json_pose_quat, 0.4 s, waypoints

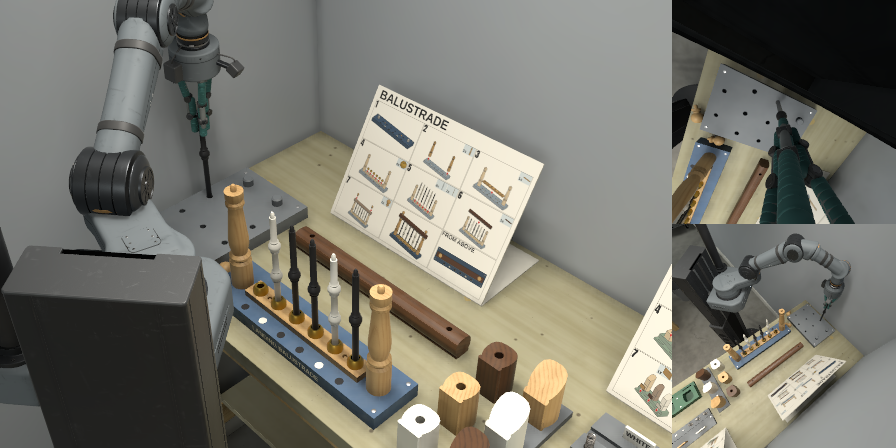R 667 81 1071, 4 3 -100, 87 49 5, 11. Base. Camera -885 -385 2083, 78 9 -63, 11 -99 -1
{"arm": {"position": [0.667, 0.081, 1.071], "rotation": [0.007, 0.504, 0.863, 0.024], "gripper": 0.011}, "base": [0.000, 0.000, 0.000]}

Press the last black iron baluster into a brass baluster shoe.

{"arm": {"position": [0.668, 0.081, 1.096], "rotation": [0.007, 0.504, 0.863, 0.025], "gripper": 0.000}}
